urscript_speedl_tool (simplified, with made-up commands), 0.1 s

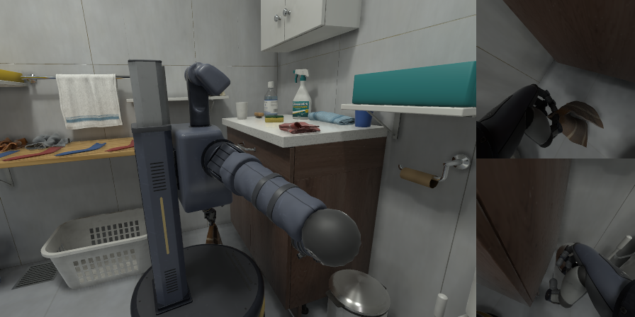R 244 581 749, -16 87 47, 94 0 33, 16, tips 17 25 107, 17 68 108, 7 44 74, -10 40 66, -22 39 59. L -181 762 1279, -2 99 -13, -16 -14 -98, 0, tips 18 -38 106, 20 -54 107, 7 -45 62, -10 -43 56, -22 -42 51. Base. Camera 1000, -1 26 97, 100 3 0

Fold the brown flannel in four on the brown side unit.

right: speedl(in_tool([0.047, -0.002, -0.080, 0.00, 0.00, 0.00]), a=5)
right: rq_move(211)
right: set_thumb([0.000, 0.000, 0.000])
right: set_index([0.000, 0.000, 0.000])
right: set_middle([0.000, 0.000, 0.000])
right: set_ring([0.000, 0.000, 0.000])
right: set_little([0.000, 0.000, 0.000])
left: speedl(in_tool([-0.001, 0.014, -0.081, 0.00, 0.00, 0.00]), a=5)
left: rq_move(254)
left: set_thumb([0.000, 0.000, 0.000])
left: set_index([0.000, 0.000, 0.000])
left: set_middle([0.000, 0.000, 0.000])
left: set_ring([0.000, 0.000, 0.000])
left: set_little([0.000, 0.000, 0.000])
set_base([0.000, 0.000, 0.00])
